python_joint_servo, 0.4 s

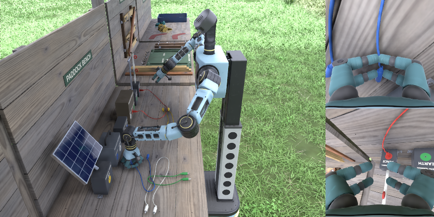R joints 38 101 -70 134 21 -56 -8, 421 -445 145, 61 -35 -71, 32 93 -18, 25, tips 19 -20 109, 19 21 109, -19 21 109, -19 -21 110. L joints 32 51 -41 75 59 -80 -134, 484 402 -9, 1 0 -100, 82 57 0, 0, tips 19 3 106, 19 -7 106, -19 -10 106, -19 12 107. Torso joints 786. Base. Camera 233 1498 977, 6 -87 -49, -100 -5 -4
right.servo_j([0.670, 1.765, -1.217, 2.338, 0.374, -0.978, -0.136])
right.gripper.move(0.025)
right.move_thumb(0.019, -0.020, 0.109)
right.move_index(0.019, 0.021, 0.109)
right.move_middle(-0.019, 0.021, 0.109)
right.move_ring(-0.019, -0.021, 0.110)
left.servo_j([0.551, 0.898, -0.711, 1.313, 1.038, -1.389, -2.338])
left.gripper.move(0.000)
left.move_thumb(0.019, 0.003, 0.106)
left.move_index(0.019, -0.007, 0.106)
left.move_middle(-0.019, -0.010, 0.106)
left.move_ring(-0.019, 0.012, 0.107)
torso.move(0.786)
base.move(0.000, 0.000, 0.000)

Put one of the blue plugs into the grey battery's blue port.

right.servo_j([0.670, 1.766, -1.218, 2.339, 0.373, -0.977, -0.135])
right.move_ring(-0.019, -0.022, 0.110)
left.servo_j([0.554, 0.912, -0.706, 1.339, 1.044, -1.409, -2.327])
left.move_thumb(0.019, -0.010, 0.094)
left.move_index(0.019, 0.013, 0.085)
left.move_middle(-0.019, 0.011, 0.086)
left.move_ring(-0.019, -0.010, 0.085)
